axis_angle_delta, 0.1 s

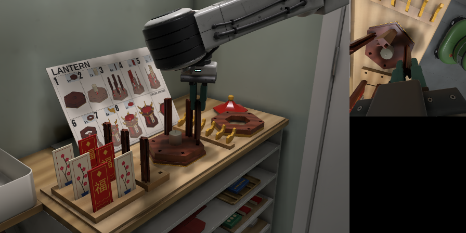R 685 16 167, 0 0 -100, -86 -51 0, 17. Base. Camera 91 784 527, 62 -69 -38, -75 -66 -1

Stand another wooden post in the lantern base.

position: 0.0 0.0 -0.8; rotation: -0.03 -0.96 0.29 0.1; gripper: 0.0
base: 0.0 0.0 0.0
